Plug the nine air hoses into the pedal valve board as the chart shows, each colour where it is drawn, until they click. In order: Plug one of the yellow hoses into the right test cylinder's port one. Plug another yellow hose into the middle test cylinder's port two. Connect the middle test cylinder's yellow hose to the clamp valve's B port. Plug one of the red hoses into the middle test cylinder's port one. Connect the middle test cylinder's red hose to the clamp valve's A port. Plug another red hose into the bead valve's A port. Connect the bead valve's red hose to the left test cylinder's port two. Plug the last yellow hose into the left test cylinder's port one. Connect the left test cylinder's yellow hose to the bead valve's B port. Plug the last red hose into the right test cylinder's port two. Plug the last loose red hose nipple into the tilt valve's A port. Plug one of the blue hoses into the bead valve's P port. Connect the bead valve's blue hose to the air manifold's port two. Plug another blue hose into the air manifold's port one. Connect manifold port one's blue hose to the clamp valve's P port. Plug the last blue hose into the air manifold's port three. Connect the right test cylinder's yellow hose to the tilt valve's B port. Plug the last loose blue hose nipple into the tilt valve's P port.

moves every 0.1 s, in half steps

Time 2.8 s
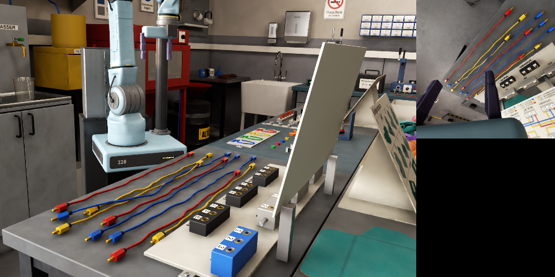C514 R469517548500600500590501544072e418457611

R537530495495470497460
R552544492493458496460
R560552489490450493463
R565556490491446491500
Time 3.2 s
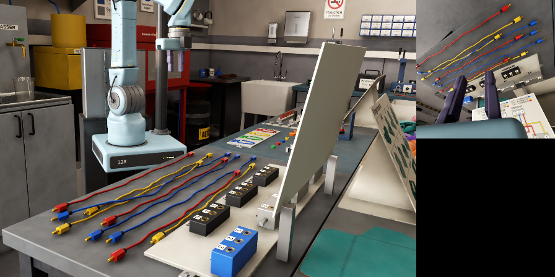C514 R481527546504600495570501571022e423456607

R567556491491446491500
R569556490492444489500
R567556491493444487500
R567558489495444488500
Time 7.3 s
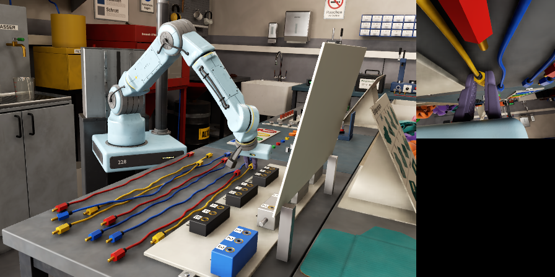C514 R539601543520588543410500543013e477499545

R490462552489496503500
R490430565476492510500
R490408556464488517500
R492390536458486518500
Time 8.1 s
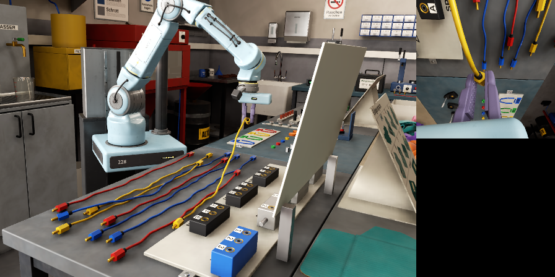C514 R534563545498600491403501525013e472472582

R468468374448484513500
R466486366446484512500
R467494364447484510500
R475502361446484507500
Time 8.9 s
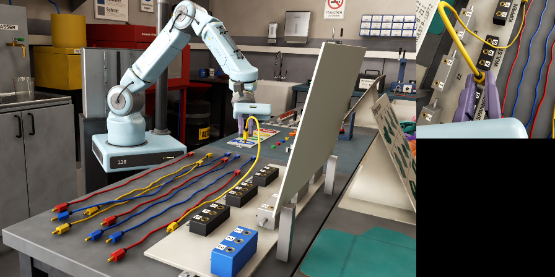C514 R528563489499565424400500502013e485482581

R537520397455486499500
R543520405464488499500
R552526396477492501500
R554534393488496501500
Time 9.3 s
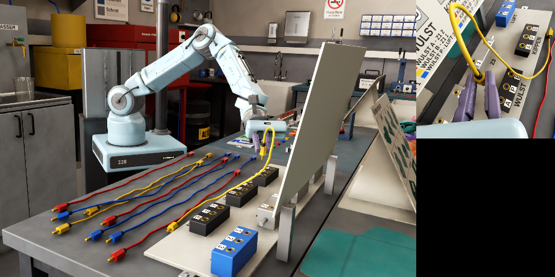C514 R538568468504548412400500495013e502501578

R552542392
R546548407
R531552435
R517546464
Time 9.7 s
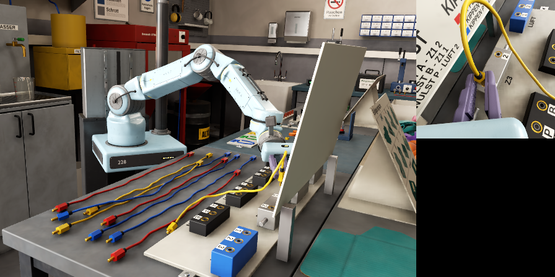C514 R546578451505547412400500494013e503517558

R509526484
hold
hold
hold
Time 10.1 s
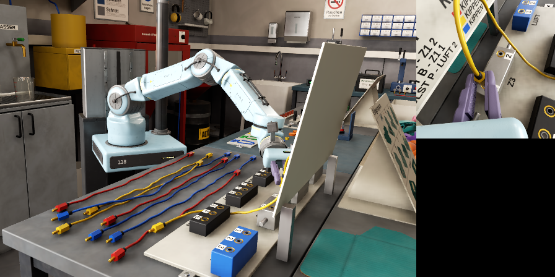C514 R546580449505547412400500494013e503521556

hold
R502508501
R503514499
R503514499
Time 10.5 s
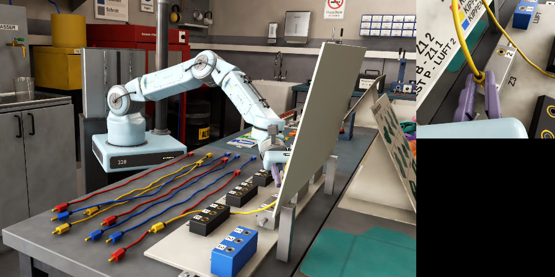C514 R547582449505547412400500494013e504522556

R500510500
R500510500
R500514500
hold
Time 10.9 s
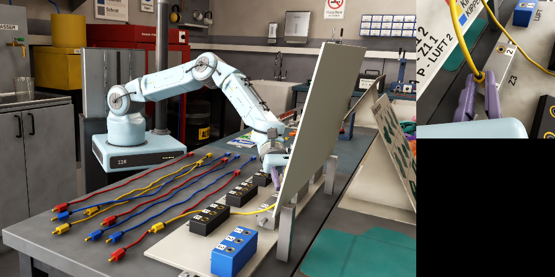C514 R547584449505547412400500494013e504524556

hold
hold
R500514500
R500524500
R500532500
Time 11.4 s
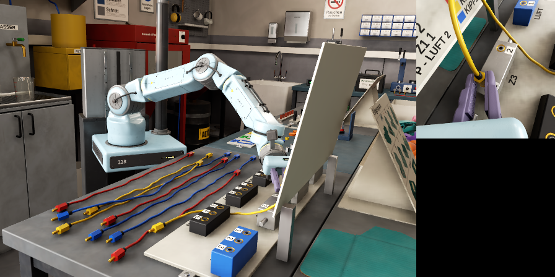C514 R547585449505546412400500494013e505525556

R500534500
hold
hold
R500512500
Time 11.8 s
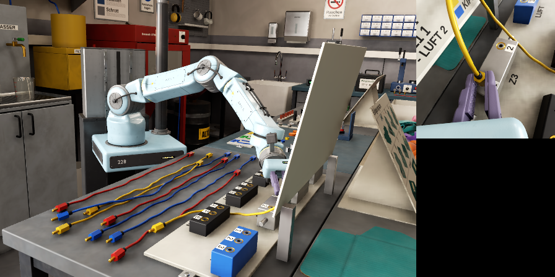C514 R547587449505546411400501494013e506527557

R500502500
R500500500
hold
hold
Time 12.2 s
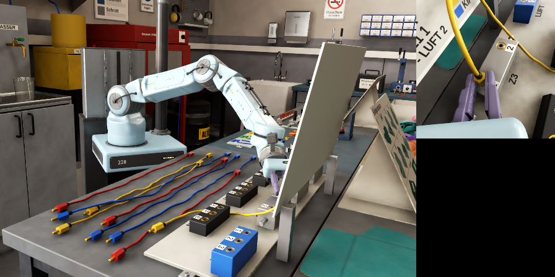C514 R547587449505547412400500494013e505526556

R500500500500500500510
R500500500500500500506
hold
hold
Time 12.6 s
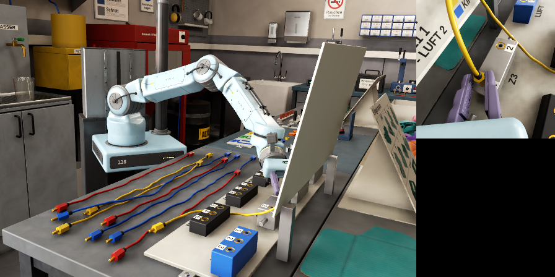C514 R547587449505547412400500494020e505526556

R499488511
R496466528
R497430535
R497400526
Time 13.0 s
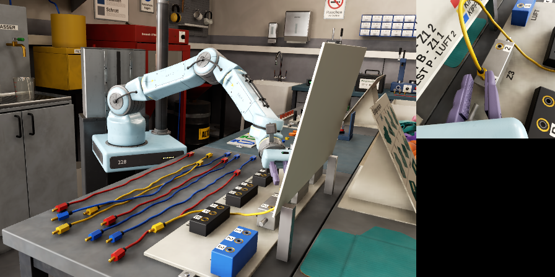C514 R546579454505547412400500494020e505518561

R494380515
R492376511
R478384520
R452404538
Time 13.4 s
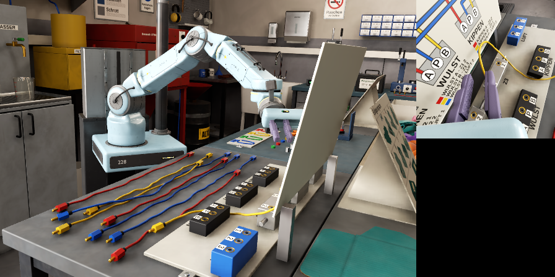C514 R544554458505547412400500494020e495501564

R428432557
R411466568
R406494569511504501500
R406506569526508503500
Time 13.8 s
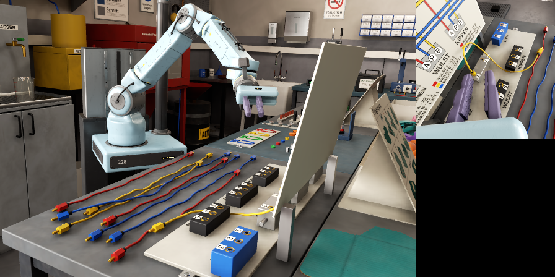C514 R529544470505548412400500494020e486483579

R413514569538512500500
R424524573550514500500
R440532577555514500500
R450542580558516497500
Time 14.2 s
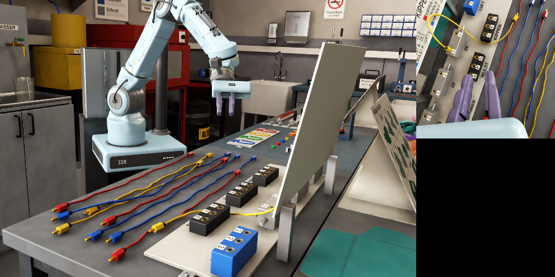C514 R510548487498574433400500504020e467471578

R460550583559516496500
R468556580557516495500
R471560582558516493500
R473562583558516490500
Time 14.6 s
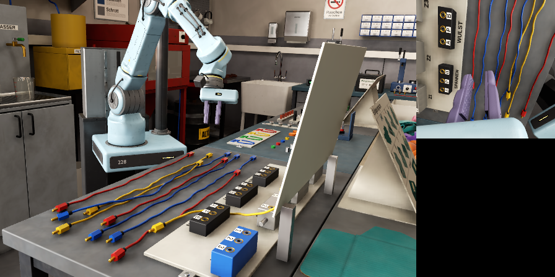C514 R502560505495595470401500515020e458469573

R474560581556516489500
R474560581557516488500
R476560578555516487500e482512461
R474562577556516485500e485518453
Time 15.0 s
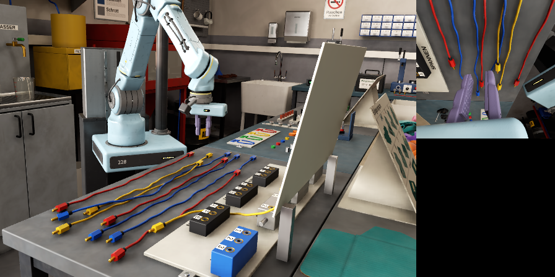C514 R497572522503600509404500526020e453470566

R480570575555516482500
R483576568553516481500
R491576554545514484500
R498568533531510489500
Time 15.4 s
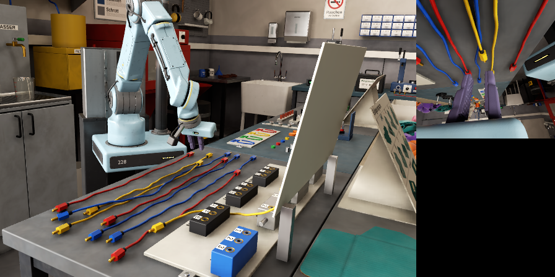C514 R493585536516590540407500536020e450477552

R502548517516504495500
hold
R500506500
hold
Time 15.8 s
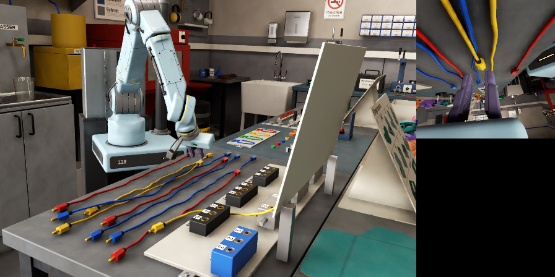C514 R493593539520585549408500538020e450482546

hold
hold
R507522517
R512542529501500498500e504524472
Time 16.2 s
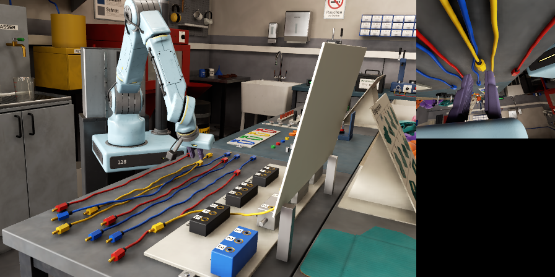C514 R494595540520585549408500538020e451483545

R510540524e497526469
R504526509e495520477
Re497510489
R504508502502500501481
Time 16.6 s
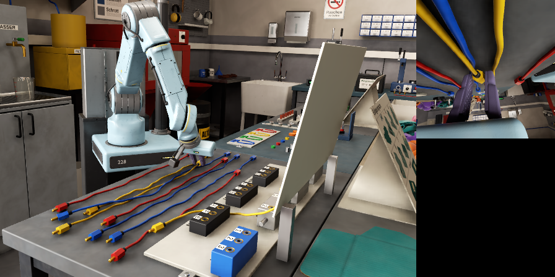C514 R495600543521584549408501538019e450486541

hold
hold
hold
hold
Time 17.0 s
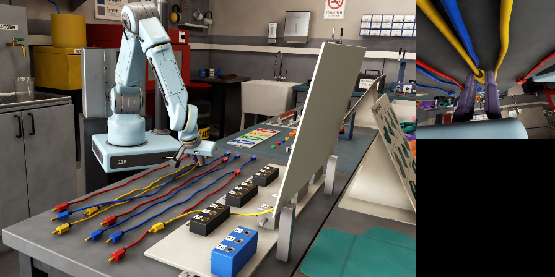C514 R496600543521584550408501538014e450487540

R498508504501500503500
hold
hold
hold
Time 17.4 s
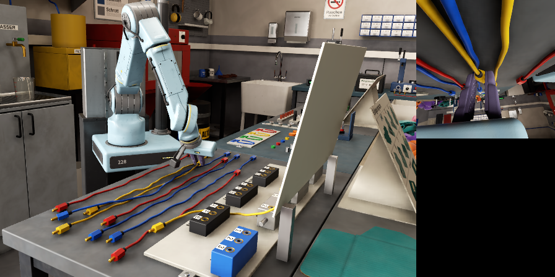C514 R496600543522584549408501539013e450487540

hold
hold
R493476496498498504500
R491442488490496506500
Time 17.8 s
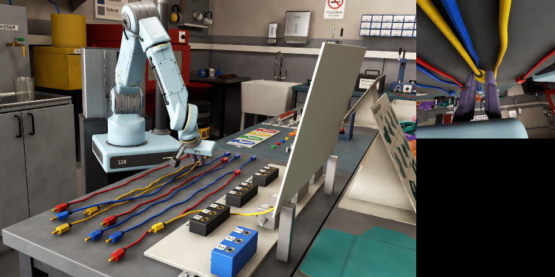C514 R496600543521584549408501538013e449485542

R498408478475490509500
R507390470463486514500
R526384464456484517500
R546390461453482515500
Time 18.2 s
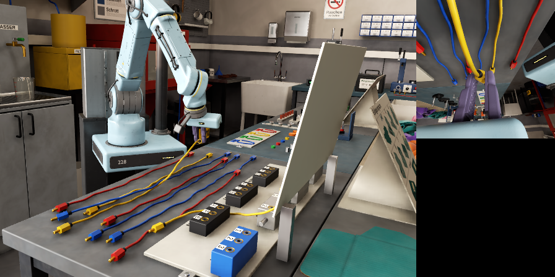C514 R497577537509595528405500530013e449471562

R570402458452482513500
R585414457453482511500
R595426454451482510500
R601434448448482508500
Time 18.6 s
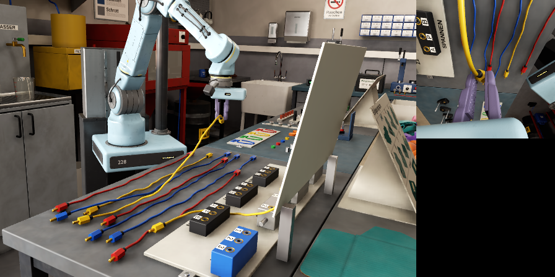C514 R514558527499600494401500516013e456469573

R601440439447482505500
R600448425448482504500e569526512
R592462409446482503500e572534502
R587474399444480502500
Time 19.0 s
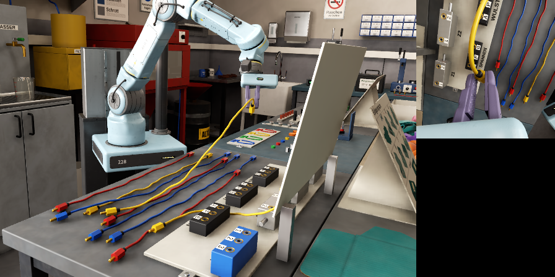C514 R535546511499590457400500503013e471474575

R575484391446480498500
R570494383446480496500
R564512382446480496500
R561530387448482495500
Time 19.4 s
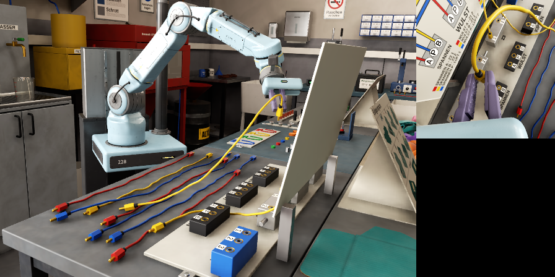C514 R550545487508567426401500489013e484485571

R552564408463486496500
R538594434481492497500
R521618461
R510624482
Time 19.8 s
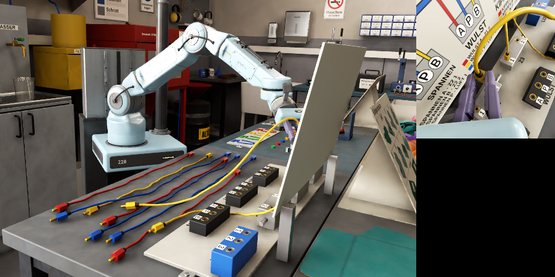C514 R559563472515553417401500483013e497501565

R500602496
R498576499
R498540499
R500514500
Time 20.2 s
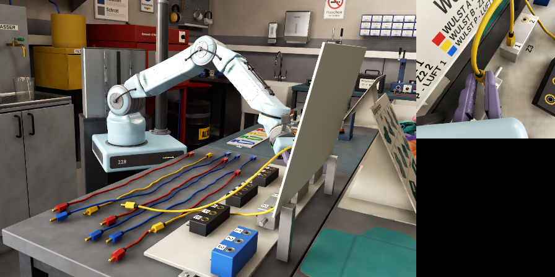C514 R559580471515553417402500483013e503510565

hold
hold
R500496500
R499474502
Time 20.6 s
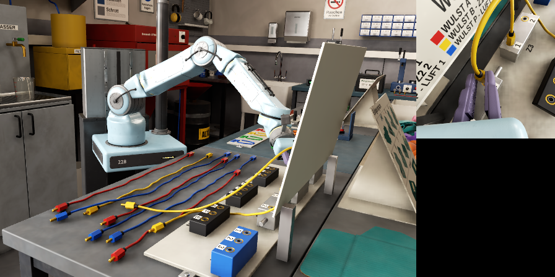C514 R559579471515553417402500483013e503510565

R496448503
R494422503504500502500
R494406503508502502500
R488398505517506502500
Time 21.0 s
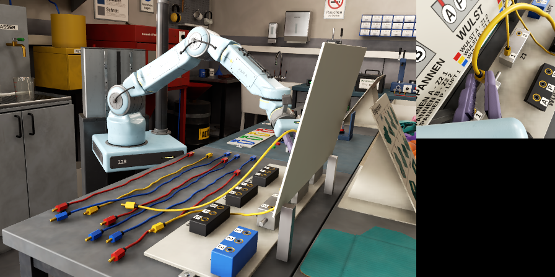C514 R558564472514555418401500483013e496501564

R480404512526510503500
R461416522530512503500
R442432535532510504500
R425454546532510504500
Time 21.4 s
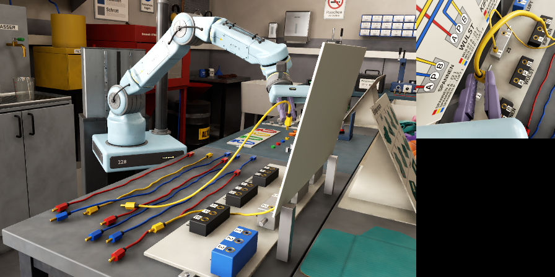C514 R550546477507571430400501491013e484490562

R415480552532512504500
R410494556532512504500
R408500557533512502500
R408504557534512500500
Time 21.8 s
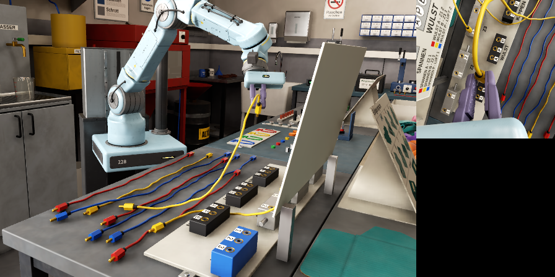C514 R531543489501586448400500499013e470478565

R409504555534512500500
R406504556532514499500
R406504556532514499500
R409504555532512499500
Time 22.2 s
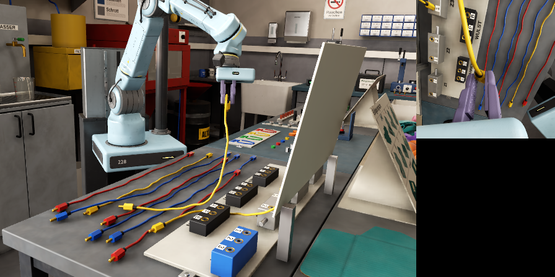C514 R512543501498595470400501508013e456469569

R409504555533512498500
R410508558534512496500
R410514561532512495500
R425536562531512497500
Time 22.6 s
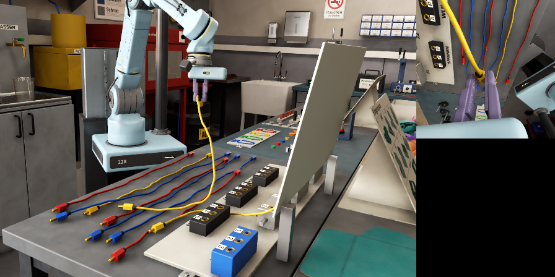C514 R493544514500600493401501516013e443464575

R446558562531512497500
R474580552532512495500
R496594546532512495500
R513598539531512494500
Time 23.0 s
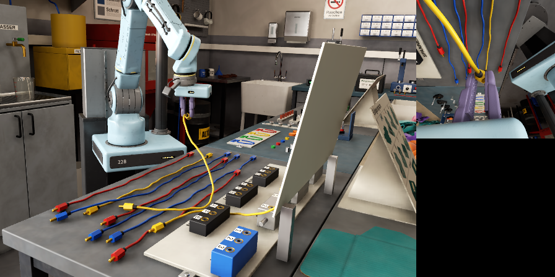C514 R486560526504598517403500525013e442465571

R518596537530512491500
R519594536528512490500
R521596536528512490500e523546428
R519594536528512490500e521554427
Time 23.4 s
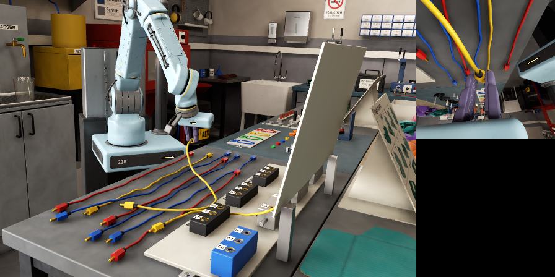C514 R491581534513592537406500533013e446474556

R516592534526510489500e514560424
R513574527518508492500e510550439
R509552521509504496500
R505526512
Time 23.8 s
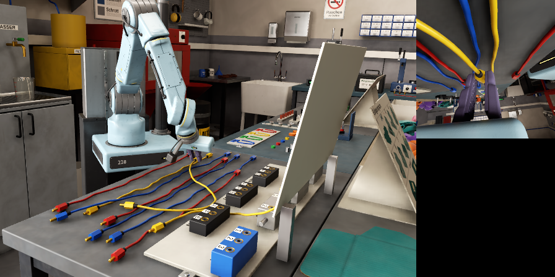C514 R494597540520585549408500538013e449484543

R501508503
hold
hold
R500508500
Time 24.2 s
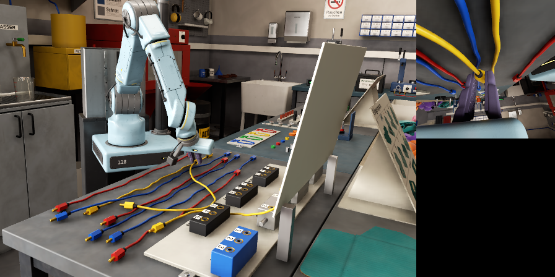C514 R494598540520585549408500538013e450485542

R500514500
R500512500
R500504500500500500510
R500500500500500500509
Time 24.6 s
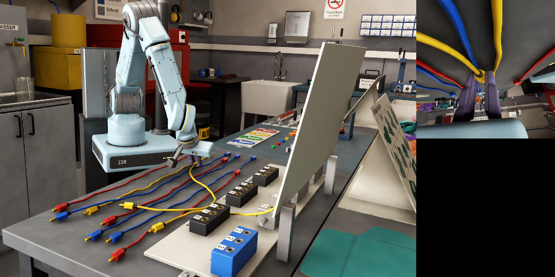C514 R494600541520585549408500538013e450486541

hold
hold
R500496500
R497476501
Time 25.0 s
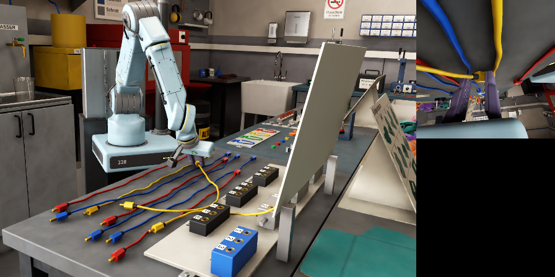C514 R494600540520585549408500538023e450486541

R496458503
R497466501
hold
hold
